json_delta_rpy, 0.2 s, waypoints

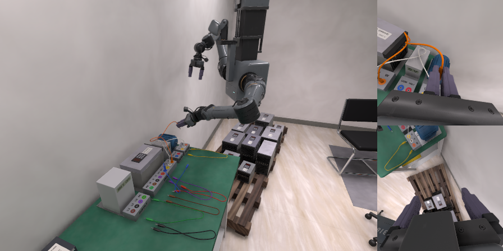R 313 -185 483, 18 5 -98, 61 -79 7, 94. L 486 121 238, 71 -46 -53, -41 -89 22, 10. Base. Camera 605 1297 817, -14 -88 -45, -99 17 -2

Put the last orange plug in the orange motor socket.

{"right": {"position": {"x": 0.0, "y": -0.3, "z": 0.1}}, "left": {"position": {"x": -17.3, "y": -17.1, "z": -30.7}, "rotation": {"roll": 0.5, "pitch": -8.5, "yaw": -2.2}, "grip": 0.00}, "base": {"forward": 0.1, "left": 0.1, "turn_left": 0.0}}
